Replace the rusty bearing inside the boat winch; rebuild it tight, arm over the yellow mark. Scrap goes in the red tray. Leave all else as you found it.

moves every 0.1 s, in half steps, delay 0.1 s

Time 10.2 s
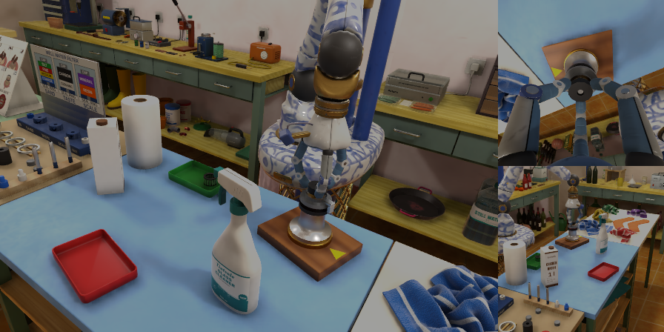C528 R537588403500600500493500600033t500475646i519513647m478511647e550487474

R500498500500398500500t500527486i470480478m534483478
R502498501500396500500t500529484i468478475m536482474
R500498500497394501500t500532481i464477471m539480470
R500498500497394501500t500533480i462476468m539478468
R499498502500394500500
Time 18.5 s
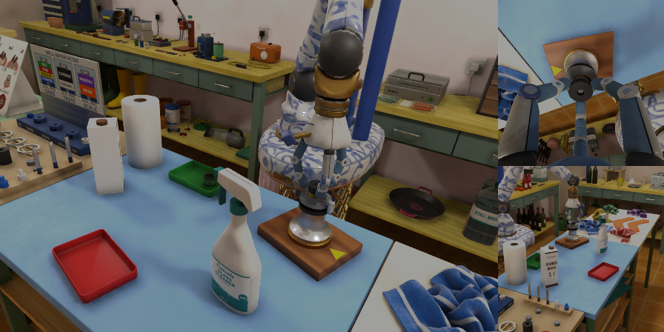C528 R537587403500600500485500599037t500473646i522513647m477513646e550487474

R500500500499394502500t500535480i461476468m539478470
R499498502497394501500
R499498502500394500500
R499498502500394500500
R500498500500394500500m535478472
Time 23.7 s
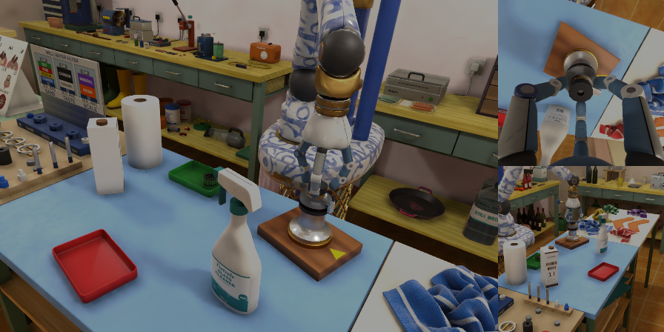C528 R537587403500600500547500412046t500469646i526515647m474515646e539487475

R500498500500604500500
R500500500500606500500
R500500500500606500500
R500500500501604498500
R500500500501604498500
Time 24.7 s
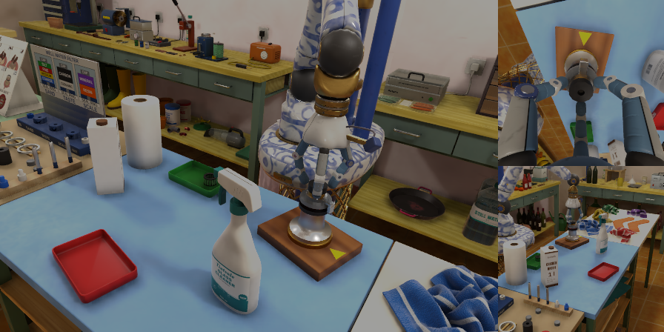C528 R537587403501600500400501491046t500469646i526515647m474515646e545487475

R499500502502604501500
R500500500500604500500
R500500500500606500500
R500500500500606500500
R500500500500606500500
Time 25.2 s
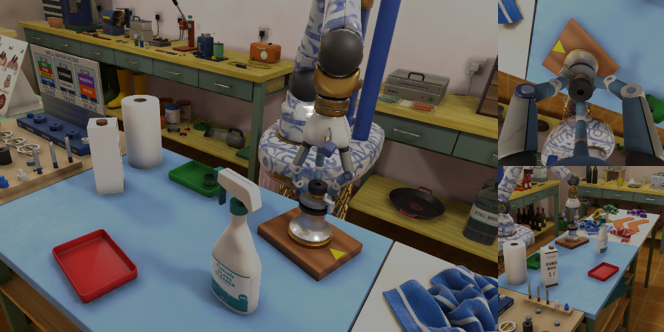C528 R537587403500600500438500578046t500469646i526515647m474515646e548487475

R500500500501606498500
R500500500501598498500
R498500499502562501500
hold
hold
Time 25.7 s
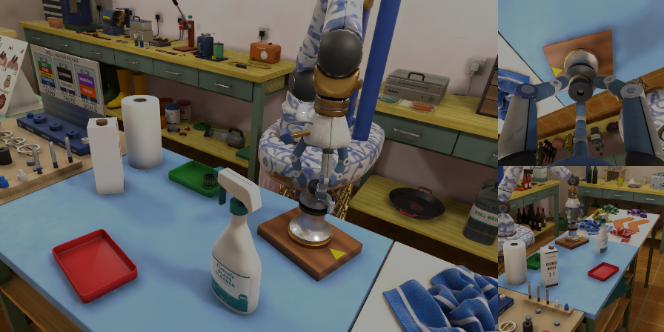C528 R537587403500600500509500600046t500469646i527515647m474515646e551488474

hold
R502498501t500505500i495497500m504498500
hold
hold
R500500500498498499500t500505500i495497500m504498500
R500500500498496499500t500499500i499499500m504498500
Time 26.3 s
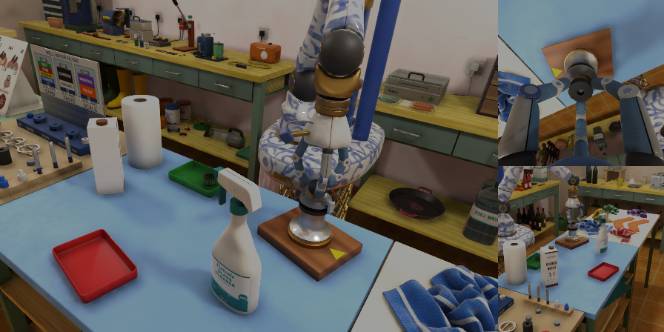C528 R537587403500600500509500600038t500473647i523513647m477514646e551487474

R500500500500488500500t500501500i498499499m500499500
R500500500500454500500t500513494i483490491m515491492
R500500500500416500500t500525489i471483482m527485484
R500500500499398502500t500527486i468480478m531483480
R500498500499396502500t500529485i465479475m533482477
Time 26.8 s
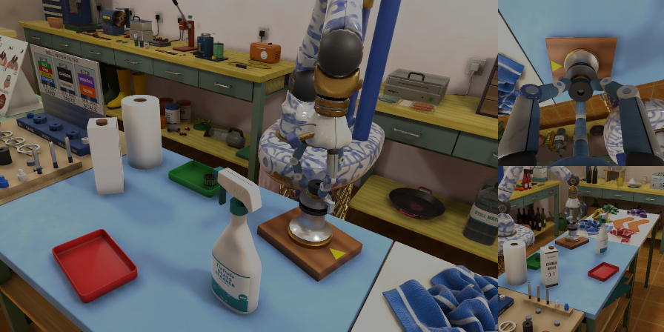C528 R537587403500600500466500594032t500475646i520513646m479512646e549487475

R499498502500396500500t500531482i463477470m536479473
R499498502500394500500t500532481i461476468m537478471
R500498500498394499500
R500496500498394499500
R500496500500394500500
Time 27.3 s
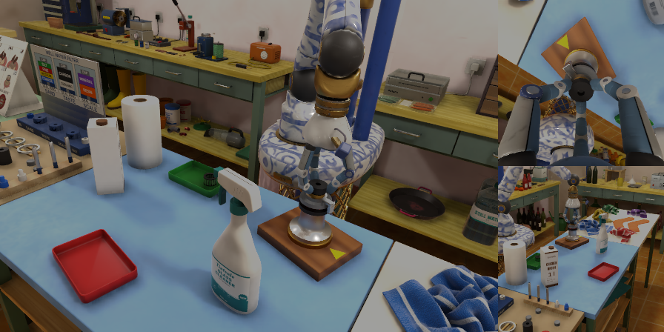C528 R537587403500600500403500524031t500476646i521512646m480512645e545487475

R500498500499394502500
R500498500499396502500
R500496500500396500500
R500496500500394500500
R500496500498394499500
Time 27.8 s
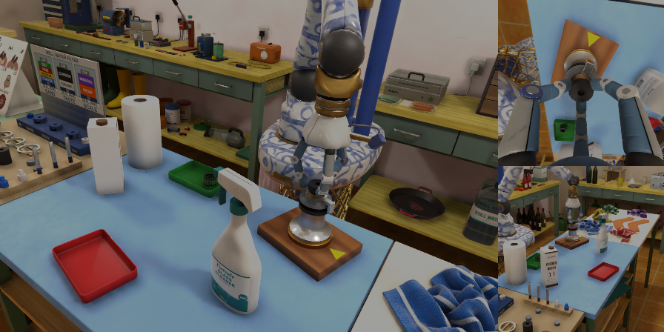C528 R537587403500600500426500433031t500476646i520512646m480512645e542487475

R502496501498396499500
R502496501500396500500
R502496501499394502500
R502496501499394502500
R501496503500394500500
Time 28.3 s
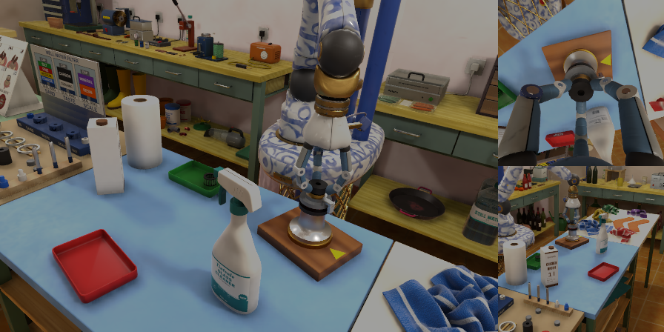C528 R537587403500600500515500401031t500476646i520512646m480512645e539487475

R499496502500394500500
R499496502500396500500
R501496503500396500500e495500502
R501496503498394499500
R501496503498394499500
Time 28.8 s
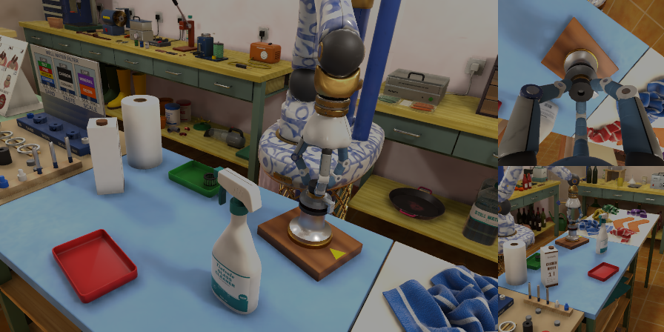C528 R537587403500600500590500457031t500476646i520512646m480512645e536487476

R499496502499394502500
R500496500499396502500
R501496503500396500500
R499496502500394500500
R499496502498394499500
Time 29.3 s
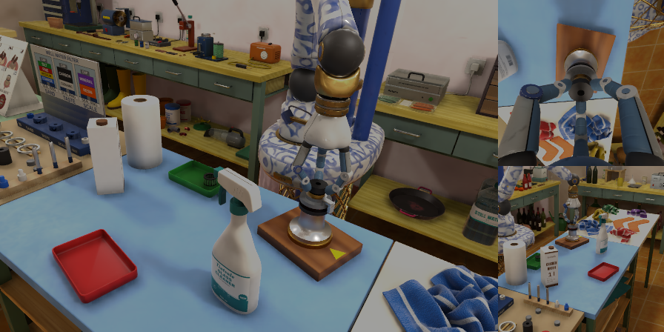C528 R537587403500600500586500551031t500476646i520512646m480512645e532488476

R499496502498394499500
R501496503499396502500
R502496501499402502500
R500496500500438500500
hold
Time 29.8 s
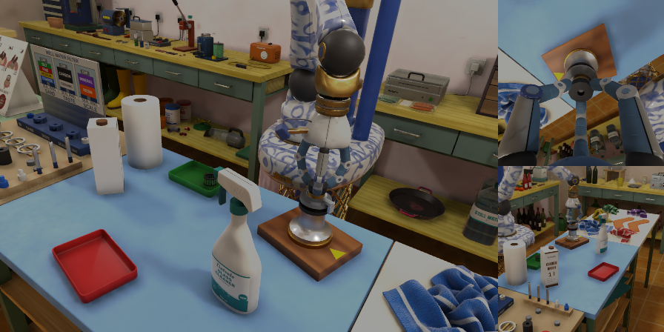C528 R537587403500600500511500599031t500476646i520512646m480512645e528489476

hold
R499496502498500499500t500529483i464477472m535480474
Rt500524488i470481479m529484481
Rt500523489i471482481m528485483
Rt500519491i476485486m523487487
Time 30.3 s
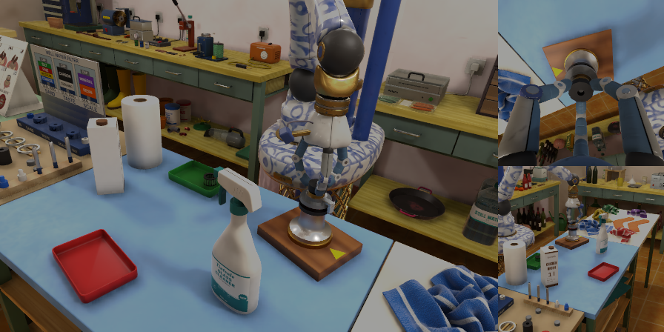C528 R537587403500600500507500600033t500475646i521512646m479512646e528489476

Rt500507498i491494497m508495497
Rt500500499i500501500m500499500
R500498500500502500500t500499500i501501500m499500500
R500498500500510500500t500499499i501501499m499501499
R500498500500546500500t500499499i501501499m499501499
R500500500501582498500t500497499i502502499m497501499
R500500500501602498500t500497500
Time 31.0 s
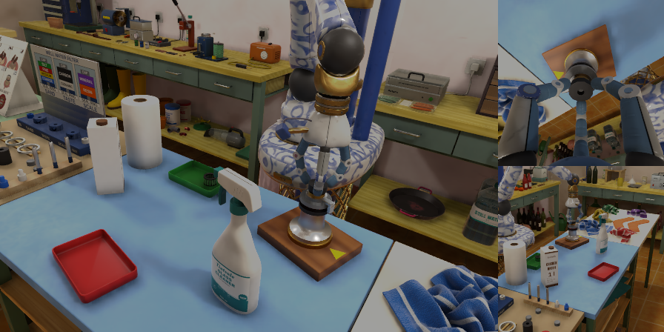C528 R537587403500600500538500592038t500472645i523514646m477514645e529488476

R500500500503606499500t500499500m498501500
R502500501502606501500t500499501i502501501m498501501
R500500500500606500500t500499501i502501501
R500498500500604500500m498501501
R500498500501604498500t500499500
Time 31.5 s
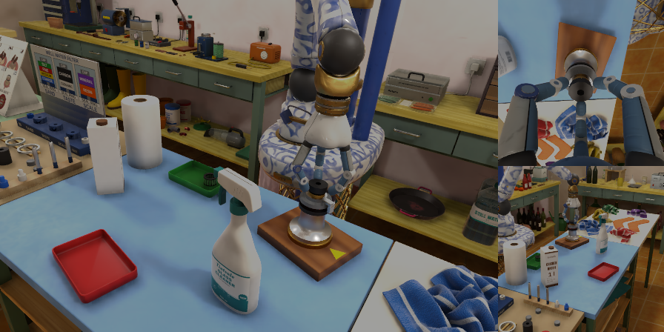C528 R537587403500600500596500528044t500470646i526515647m474515646e533488476

R500500500501606498500t500499500i501500500
R499500502501606498500
R500500500503606499500
R500500500502604501500
R500500500500604500500
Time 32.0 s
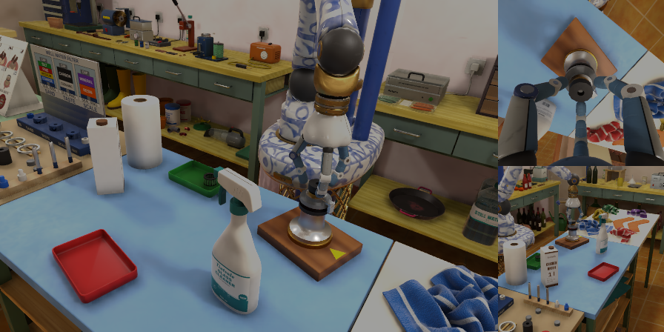C528 R537587403500600500570500429046t500469646i527516647m473515646e538487476

R500498500500606500500
R500500500501606498500
R500500500501606498500
R500500500500606500500
R500498500500604500500
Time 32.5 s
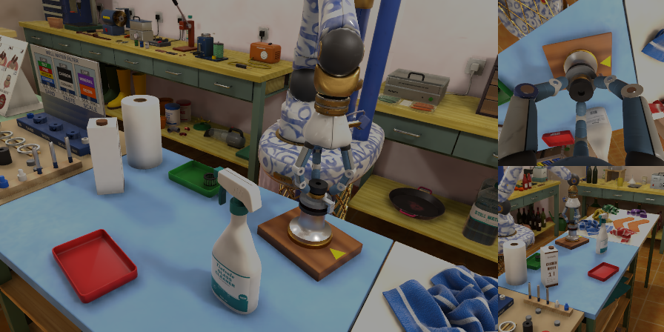C528 R537587403500600500479500402046t500469646i527516647m473515646e541487476

R500500500501604498500
R499500502501606498500
R500500500500606500500
R500498500500606500500
R500500500501604498500
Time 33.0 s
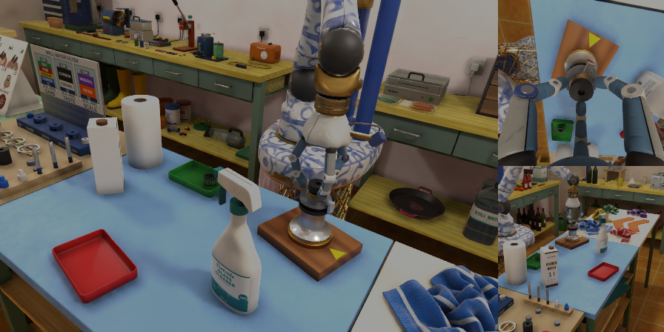C528 R537587403500600500407500463046t500469646i527516647m473515646e544487475

R500500500501606498500
R500500500502606501500
R500500500502604501500
R500500500500604500500
R500498500500606500500
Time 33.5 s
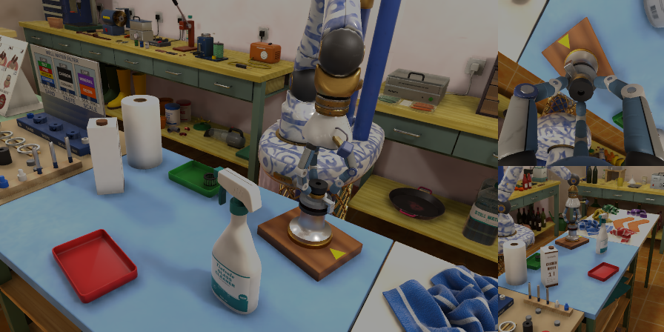C528 R537587403500600500417500556046t500469646i527516647m473515646e547487475

R500498500500606500500
R500500500501606498500
R499500502501606498500
R500500500500598500500
R500500500500562500500
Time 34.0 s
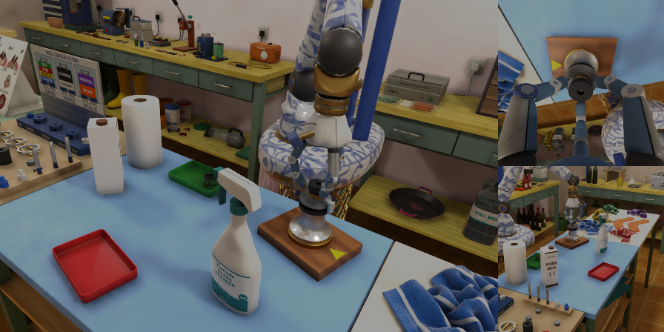C528 R537587403500600500499500600046t500469646i527516647m473515646e550487475

hold
hold
hold
Rt500502500i497498500m502499500
R500500500t500504500i495497500m504498500
R500500500502498501500
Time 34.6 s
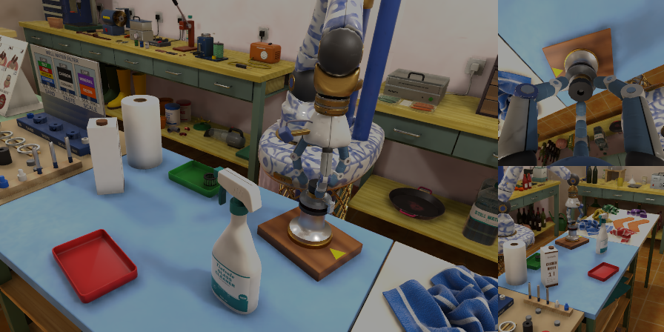C528 R537587403500600500509500600042t500471646i525514647m475515646e550487475

Rt500504500i495497500m504498500
R500500500500496500500t500504500i495497500m504498500
R500500500500488500500t500504500i499500499m504498500
R500500500500454500500t500505498i492495496m507496497
R500500500500418500500t500518492i476486486m523487487
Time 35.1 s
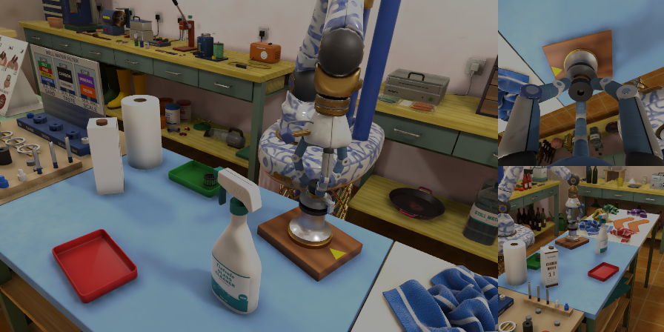C528 R537587403500600500493500600035t500474647i522513647m478513647e550487474

R500500500498398499500t500528484i464479474m534480475
R500498500497396501500t500532481i460477468m538478470
R500498500499396502500
R500496500500394500500i462477469
R500496500500394500500
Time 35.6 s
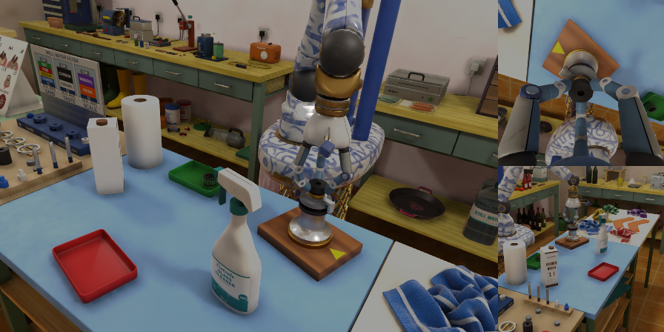C528 R537587403500600500414500551031t500476645i520512646m480512645e547487475

R502496501498394499500
R502496501498394499500
R499496502500394500500
R499496502500396500500
R500496500500396500500
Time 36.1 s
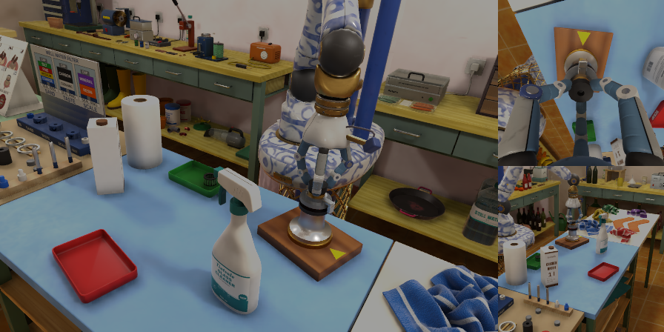C528 R537587403500600500410500457031t500476645i520512646m480512645e543487475

R502496501498394499500
R501496503498394499500
R499496502500394500500
R500496500499394502500
R500496500500396500500
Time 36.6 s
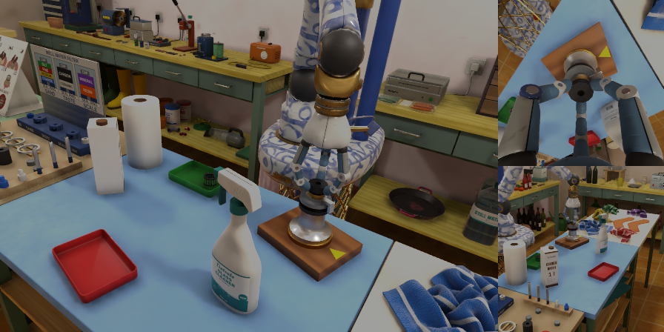C528 R537587403500600500476500403031t500476645i520512646m480512645e541487475

R499496502500396500500
R499496502500394500500e496498503
R499496502500394500500
R502496501499394502500
R500496500497396501500
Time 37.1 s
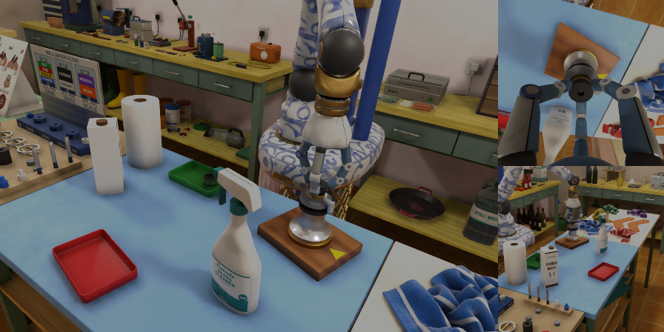C528 R537587403500600500574500433031t500476645i520512646m480512645e538487475

R500496500500396500500
R499496502500394500500
R500496500500394500500
R500496500500394500500
R500496500497396501500
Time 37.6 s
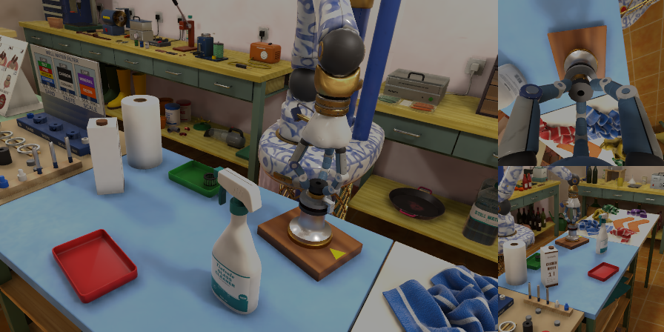C528 R537587403500600501597500525031t500476645i520512646m480512645e534488475

R499496502497396501500
R499494502500394500500
R500498500500394500500
R500498500500396500500
R502496501500402500500
